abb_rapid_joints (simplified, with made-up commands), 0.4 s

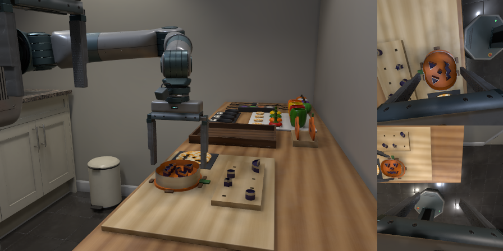R joints 123 33 -101 112 -62 88 -105, 507 -127 303, 0 0 -100, 0 -100 0, 128. L joints 97 42 -104 109 -89 79 -15, 577 212 66, 0 0 -100, -99 -15 0, 128. Torso joints 696. Base. Camera 935 -532 352, -39 89 -22, 92 40 -1
T_ROB_R: MoveAbsJ [123.1,33.1,-100.6,111.7,-61.7,87.8,-104.5], v10, fine, tool0;
T_ROB_R: g_MoveTo 128.0;
T_ROB_L: MoveAbsJ [96.5,41.7,-104.5,108.9,-88.9,78.9,-14.7], v10, fine, tool0;
T_ROB_L: g_MoveTo 128.0;
Set_torso [695.5];
Set_base [0.0,0.0,0.0];

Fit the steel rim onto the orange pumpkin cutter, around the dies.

T_ROB_R: MoveAbsJ [123.1,33.1,-100.5,111.6,-61.6,87.8,-104.6], v10, fine, tool0;
T_ROB_L: MoveAbsJ [104.5,41.9,-100.4,108.4,-80.2,86.1,-16.1], v300, fine, tool0;
Set_torso [694.6];
Set_base [-0.1,0.1,0.0];
